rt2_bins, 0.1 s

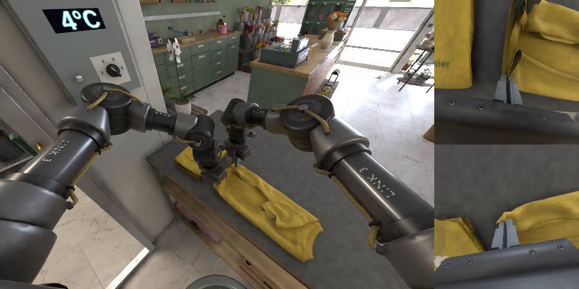R 612 -33 836, -3 -3 -100, -61 -79 4, 4. L 506 48 836, 12 -14 -98, -62 -79 4, 4. Base. Camera 133 8 1398, 73 7 -68, 10 -100 0

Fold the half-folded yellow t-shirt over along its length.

0 126 125 132 129 128 128 243 126 125 132 129 127 128 242 128 128 128
